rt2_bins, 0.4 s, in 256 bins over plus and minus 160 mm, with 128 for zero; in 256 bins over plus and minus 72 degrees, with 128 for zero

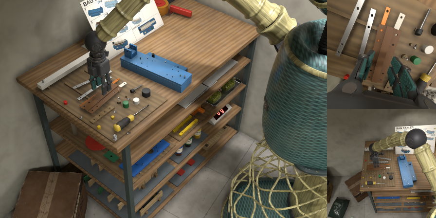R 844 -228 78, 0 0 -100, -80 60 0, 47. Base. Camera 601 1130 1276, -1 -71 -70, -100 1 0

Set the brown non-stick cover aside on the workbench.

0 127 128 121 128 128 129 176 128 128 128
